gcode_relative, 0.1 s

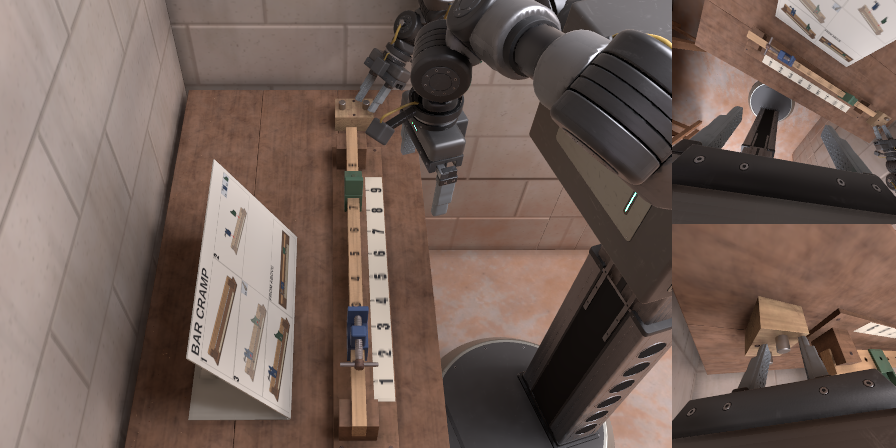R 241 -672 68, 61 23 -76, -34 94 1, 40. L 382 -61 511, 0 0 -100, 0 -100 0, 110. Base. Camera 695 511 1251, -18 -57 -80, -95 30 1

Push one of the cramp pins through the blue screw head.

T1 G91 G1 X0.0 Y0.0 Z0.0 A0.0 B0.0 C0.0 S0.2
